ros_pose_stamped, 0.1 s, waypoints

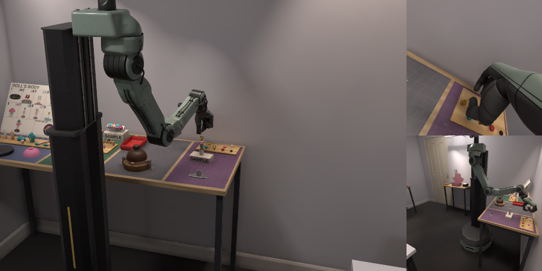R 278 651 881, 0 0 -100, 24 97 0, 9, tips 22 37 129, 24 76 131, 8 52 90, -13 49 80. Base. Camera 555 -1421 1637, -12 93 -35, 99 14 2
pose: {position: {x: 0.2783, y: 0.6511, z: 0.8811}, orientation: {x: -0.120, y: -0.993, z: 0.001, w: 0.001}}
gripper: {position: 0.0086}
thumb: {thumb_x: 0.0224, thumb_y: 0.0365, thumb_z: 0.1286}
index: {index_x: 0.0237, index_y: 0.0763, index_z: 0.1308}
middle: {middle_x: 0.0078, middle_y: 0.0522, middle_z: 0.0896}
ring: {ring_x: -0.0133, ring_y: 0.0486, ring_z: 0.0802}
base: {forward: 0.0000, left: 0.0000, turn_left: 0.000}

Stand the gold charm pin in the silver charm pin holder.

pose: {position: {x: 0.2801, y: 0.6519, z: 0.8602}, orientation: {x: -0.120, y: -0.993, z: 0.001, w: 0.001}}
gripper: {position: 0.0076}
thumb: {thumb_x: 0.0226, thumb_y: 0.0358, thumb_z: 0.1280}
index: {index_x: 0.0235, index_y: 0.0765, index_z: 0.1301}
middle: {middle_x: 0.0078, middle_y: 0.0522, middle_z: 0.0899}
ring: {ring_x: -0.0136, ring_y: 0.0487, ring_z: 0.0794}
base: {forward: 0.0005, left: 0.0000, turn_left: -0.001}
